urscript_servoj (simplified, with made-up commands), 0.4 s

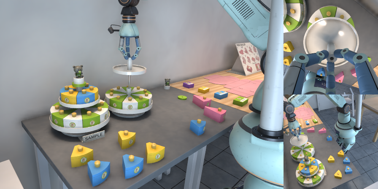R joints -19 31 71 -4 72 111, 541 181 276, -2 -3 -100, -1 -100 3, 16, tips 0 -13 145, 14 8 146, -17 9 147. Torso joints 273. Base. Camera -232 819 455, 68 -65 -34, -67 -74 5
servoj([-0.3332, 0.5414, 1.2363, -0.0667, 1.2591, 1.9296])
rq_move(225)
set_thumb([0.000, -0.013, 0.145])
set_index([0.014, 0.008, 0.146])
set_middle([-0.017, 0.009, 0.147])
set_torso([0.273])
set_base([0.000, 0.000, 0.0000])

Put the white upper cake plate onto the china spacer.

servoj([-0.3326, 0.5455, 1.2429, -0.0661, 1.2484, 1.9296])
rq_move(252)
set_thumb([0.001, -0.006, 0.141])
set_index([-0.007, 0.004, 0.134])
set_middle([0.006, 0.000, 0.133])
set_base([0.000, 0.000, 0.0001])
